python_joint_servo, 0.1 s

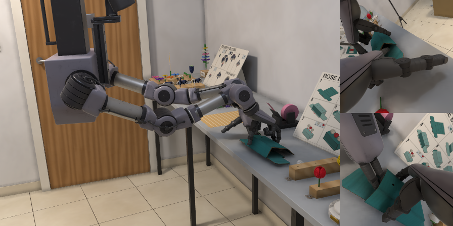R joints 55 -17 56 -14 -78 -8, 720 -108 836, -4 -14 -99, 96 26 -7, 96, tips 15 -13 123, 26 104 125, 5 106 126, -11 40 67, -27 37 60. L joints 64 -16 37 18 -84 -66, 691 30 797, 7 13 -99, -21 97 11, 96, tips 111 -8 76, 31 -150 88, 5 -160 93, -11 -38 59, -27 -36 54. Torso joints 291. Base. Camera 321 -1599 1419, 2 96 -28, 100 -4 -6
right.servo_j([0.959, -0.301, 0.970, -0.237, -1.364, -0.133])
right.gripper.move(0.096)
right.move_thumb(0.015, -0.013, 0.123)
right.move_index(0.026, 0.104, 0.125)
right.move_middle(0.005, 0.106, 0.126)
right.move_ring(-0.011, 0.040, 0.067)
right.move_little(-0.027, 0.037, 0.060)
left.servo_j([1.118, -0.280, 0.644, 0.322, -1.468, -1.149])
left.gripper.move(0.096)
left.move_thumb(0.111, -0.008, 0.076)
left.move_index(0.031, -0.150, 0.088)
left.move_middle(0.005, -0.160, 0.093)
left.move_ring(-0.011, -0.038, 0.059)
left.move_little(-0.027, -0.036, 0.054)
torso.move(0.291)
base.move(0.000, 0.000, 0.000)

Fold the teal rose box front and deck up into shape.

right.servo_j([0.953, -0.299, 0.967, -0.235, -1.386, -0.140])
right.gripper.move(0.088)
right.move_index(0.024, 0.092, 0.128)
right.move_middle(0.005, 0.106, 0.125)
left.servo_j([1.129, -0.294, 0.616, 0.279, -1.469, -1.130])
left.move_thumb(0.110, -0.008, 0.076)
left.move_index(0.030, -0.141, 0.100)
left.move_middle(0.005, -0.162, 0.090)
left.move_little(-0.026, -0.036, 0.054)
